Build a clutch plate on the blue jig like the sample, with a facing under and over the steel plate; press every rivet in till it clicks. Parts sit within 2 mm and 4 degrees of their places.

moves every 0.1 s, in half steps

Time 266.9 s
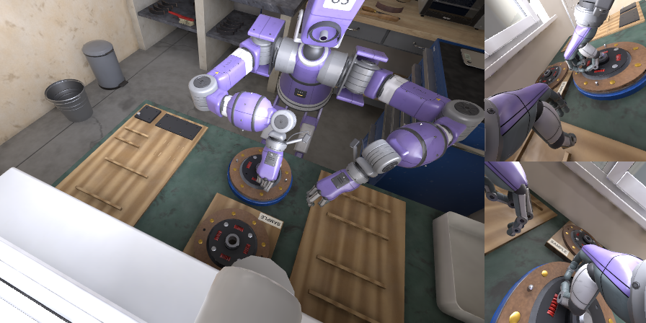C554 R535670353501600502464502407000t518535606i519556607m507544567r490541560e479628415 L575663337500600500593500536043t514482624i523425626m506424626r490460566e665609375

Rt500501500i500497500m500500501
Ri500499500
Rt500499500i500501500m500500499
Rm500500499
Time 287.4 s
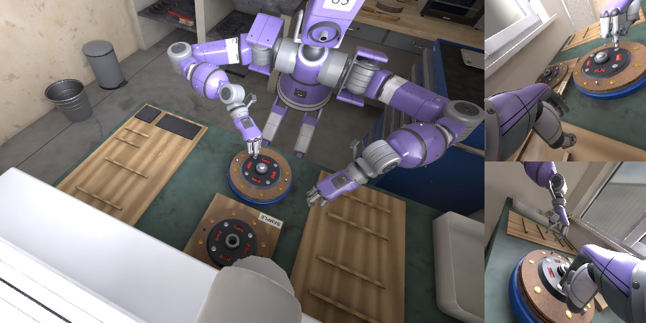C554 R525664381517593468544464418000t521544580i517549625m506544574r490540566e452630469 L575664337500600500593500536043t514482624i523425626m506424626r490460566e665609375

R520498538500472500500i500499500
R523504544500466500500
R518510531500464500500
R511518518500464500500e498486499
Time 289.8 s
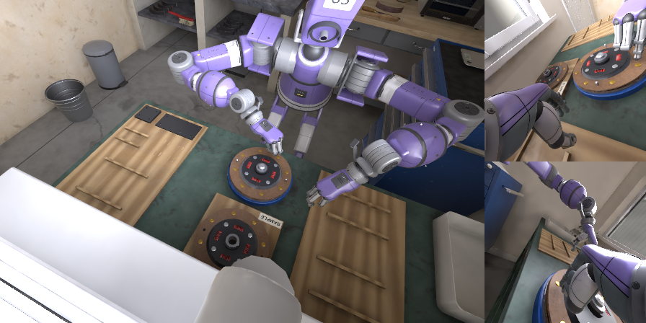C554 R544666384526593475568464436000t521544580i517547624m506544574r490540566e455632454 L575663337500600500593500536043t514482624i523425626m506424626r490460566e665609375

R512516495
R506520500
R499524502
R497530503i499504501
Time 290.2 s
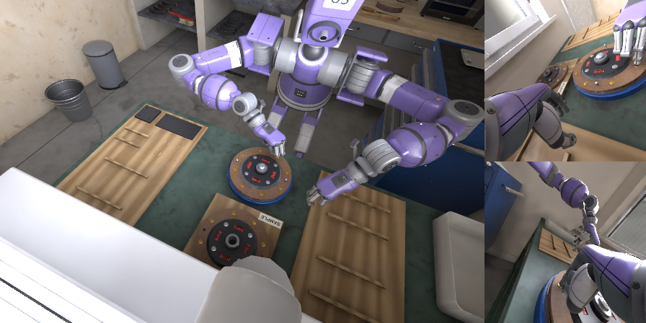C554 R546668383527593474568463437000t521544580i517548624m506544574r490540566e455634453 L575663338500600500593500536043t514482624i523425626m506424626r490460566e665609375

R497536503
R499536502i500499500
Ri500498500
hold
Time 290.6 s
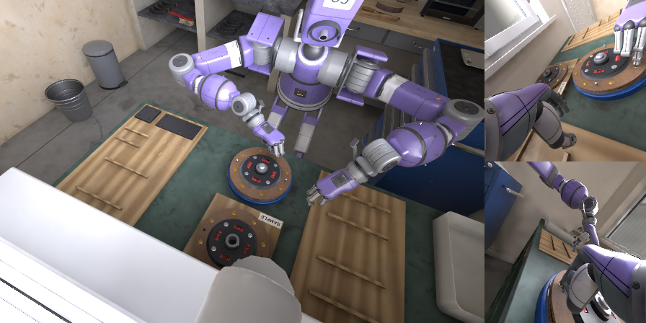C554 R546669383527592473568461437000t521544580i517549625m506544574r490540566e455634454 L575663338500600500593500536043t514482624i523425626m506424626r490460566e665609375

hold
Ri500498499
R501520498
R501496498
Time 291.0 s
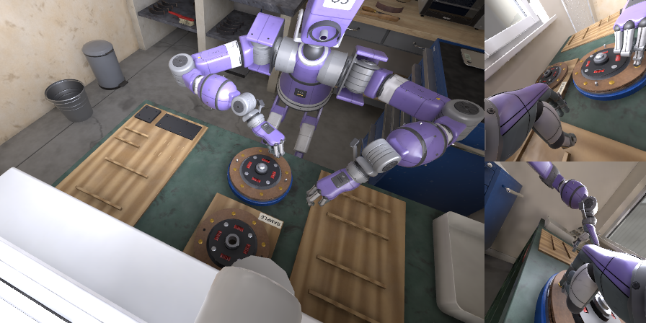C554 R546669383527593473568462437000t521544580i517549625m506544574r490540566e455634454 L575663338500600500593500536043t514482624i523425626m506424626r490460566e665609375

R501478493504506501500i500499500
R499468489502514501500
R493474478502522501500i500499500
R486488461500530500500i500499500
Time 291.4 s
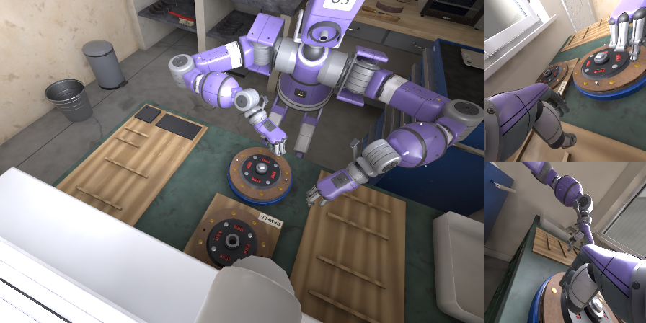C554 R545664381524593473562464430000t521544580i517548625m506544574r490540566e456634451 L575663337500600500593500536043t514482624i523425626m506424626r490460566e665609375

R486500456500536500500
R489506464500538500500
R494508476500530500500
R496510489
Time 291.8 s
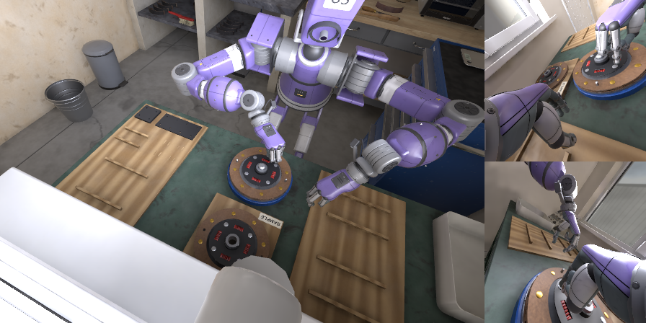C554 R543665373517593469543464417000t521544580i517547624m506544574r490540566e459639446 L575663337500600500593500536043t514482624i523425626m506424626r490460566e665609375

R498514496499504502500e500504500
R497522500
R497526503
R497534503i500502501
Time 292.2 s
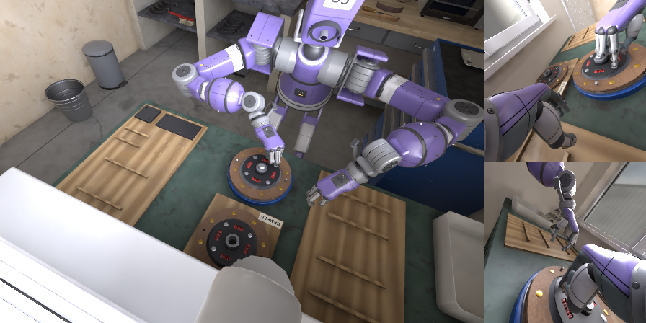C554 R542666373517593466542463417000t521544580i517547624m506544574r490540566e459640447 L575663338500600500593500536043t514482624i523425626m506424626r490460566e665609375

R499538502
hold
hold
R500536497
hold
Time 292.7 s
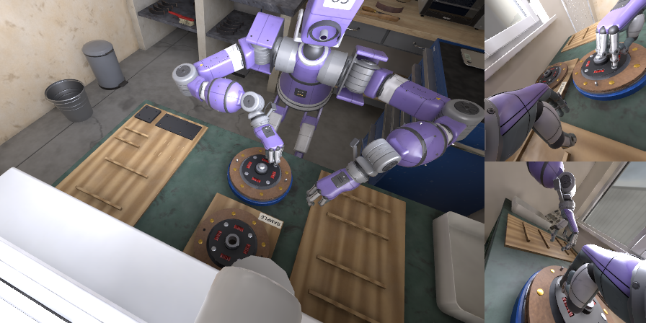C554 R542666373517592465542461418000t521544580i517549625m506544574r490540566e459640448 L575663338500600500593500536043t514482624i523425626m506424626r490460566e665609375

R500522497i500499500
R501496496
R509484489
R520484486i500499500
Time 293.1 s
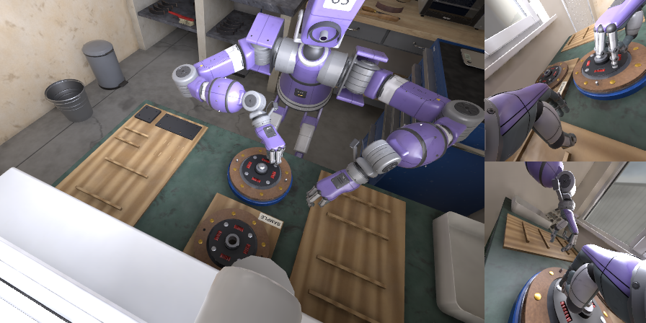C554 R543664372516593468542464417000t521544580i517547624m506544574r490540566e459639445 L575664337500600500593500536043t514482624i523425626m506424626r490460566e665609375

R533492481
R544498474500502500500i500501500
R542508476e532512451
R529518485500502500500
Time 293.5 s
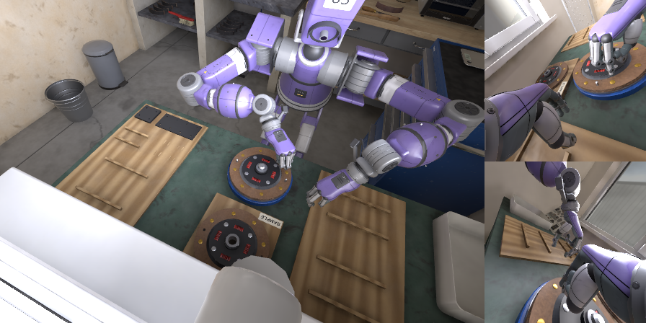C554 R551665367516593468541464416000t521544580i517548624m506544574r490540566e465641435 L575663337500600500593500536043t514482624i523425626m506424626r490460566e665609375

R514520493i500499500
R504518498i500498500
R500518500i500499500
R500524503i500501500
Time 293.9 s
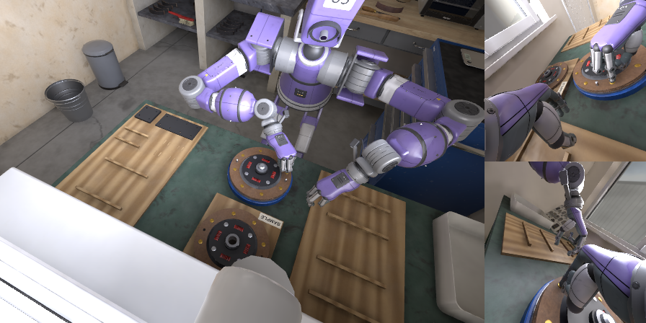C554 R552668367516593467541464416000t521544580i517547624m506544574r490540566e467644435 L575663337500600500593500536043t514482624i523425626m506424626r490460566e665609375

R499526502
R499534502
R499534502i500502501
R499536502
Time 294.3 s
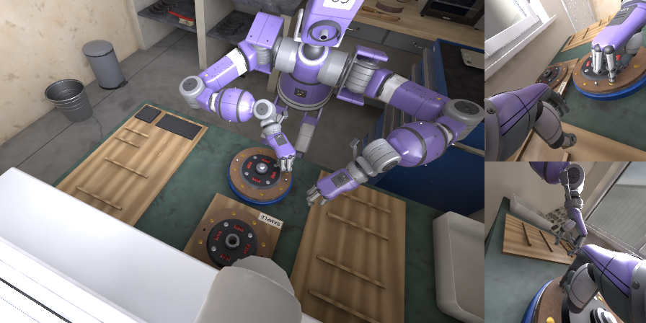C554 R552669367517592465541462417000t521544580i517548624m506544574r490540566e466645436 L575663338500600500593500536043t514482624i523425626m506424626r490460566e665609375

Ri500503501
Ri500501500
hold
R500520497
R501494496
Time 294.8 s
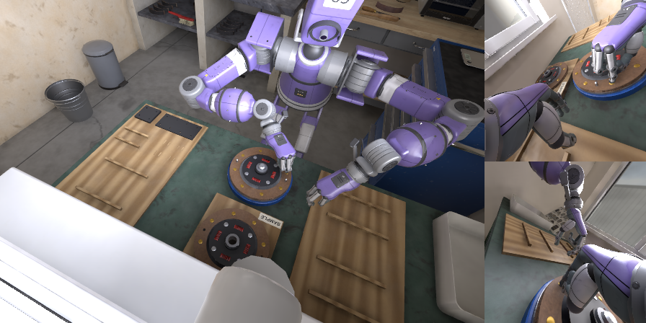C554 R552669367517593466541462417000t521544580i517548624m506544574r490540566e466645436 L575663338500600500593500536043t514482624i523425626m506424626r490460566e665609375

R499476489503504503500e503476479
R493464478502510501500
R483472459500518500500i500501500
R472486435500524500500
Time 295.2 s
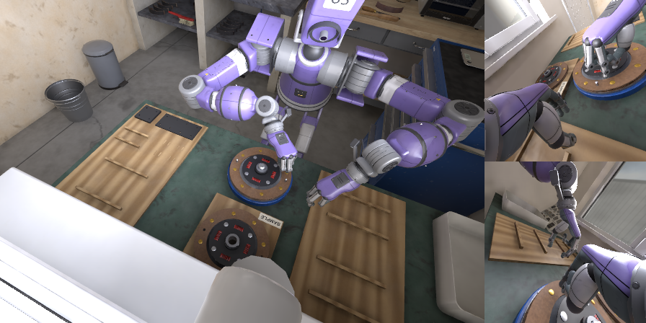C554 R550664362514593467535464414000t521544580i518546624m506544574r490540566e468641431 L575663337500600500593500536043t514482624i523425626m506424626r490460566e665609375

R469502430500528500500i500501500
R475514444500530500500i500501500
R487522470500524500500
R496524489i500501500
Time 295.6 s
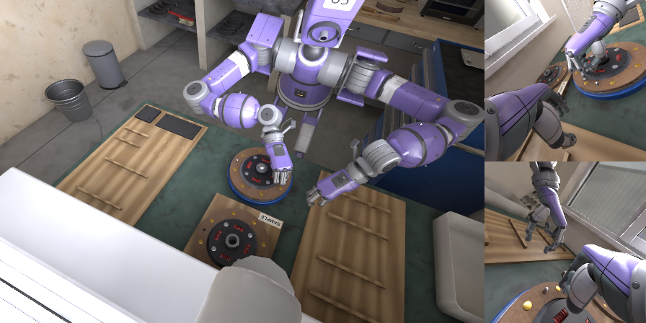C554 R545666351508593465518464408000t521544580i518545624m506544574r490540566e472644427 L575663337500600500593500536043t514482624i523425626m506424626r490460566e665609375

R498526499e503510503
R500528503i499500500e499508507
R500526503
R497534503502500501500i499502501
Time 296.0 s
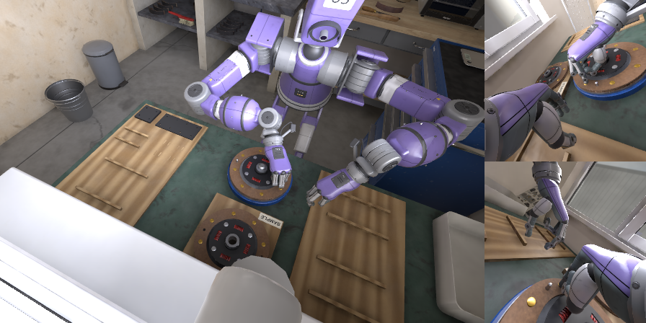C554 R545669351507593463517463409000t521544580i518546624m506544574r490540566e472645428 L575663338500600500593500536043t514482624i523425626m506424626r490460566e665609375

R499536502i500502501
R497538500i499503501
hold
hold
